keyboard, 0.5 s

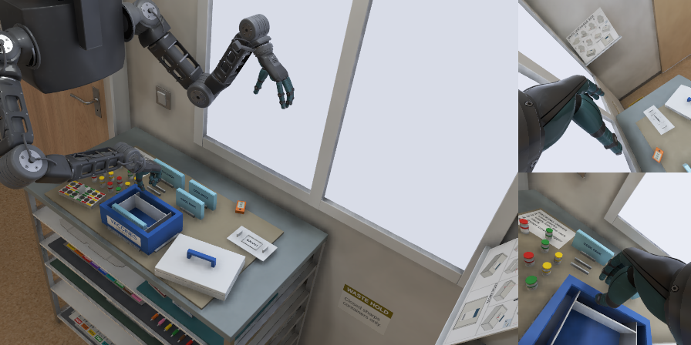R -285 1138 1368, -2 100 2, 60 0 80, 29, tips 15 25 124, 24 69 126, 7 69 125, -10 41 65. L 115 745 1380, 0 100 0, -77 0 63, 96, tips 15 12 123, 21 -106 124, 4 -106 125, -13 -107 122. Base. Camera 1270, 6 60 79, 99 -11 0

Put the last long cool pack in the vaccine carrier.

R> d35 f8 w127 k1 q1 x1
